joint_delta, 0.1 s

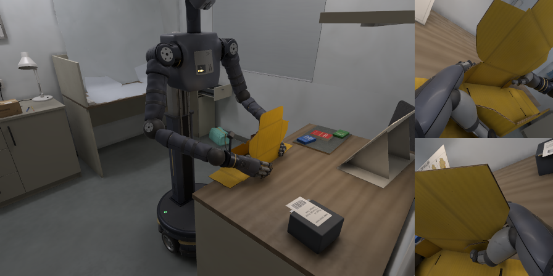R joints 17 27 -30 77 100 -31 -1, 559 -83 874, -1 92 -40, 100 1 0, 54, tips 16 11 124, 21 79 125, 4 79 125, -12 80 122, -27 82 109. L joints 2 25 -22 80 121 -40 -26, 471 85 856, -7 -97 -23, -100 8 -6, 96, tips 14 28 114, 21 -123 113, 4 -120 117, -12 -119 114, -25 -114 95. Torso joints 786. Base. Camera 1060 -906 1442, -65 63 -43, 70 71 -1

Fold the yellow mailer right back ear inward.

R479518513519510493495494t500506500i500500499m500500500r500500500l500500500 L507483502453522468500499t501501499i500501501r500500500l497501501 T499 B500500500
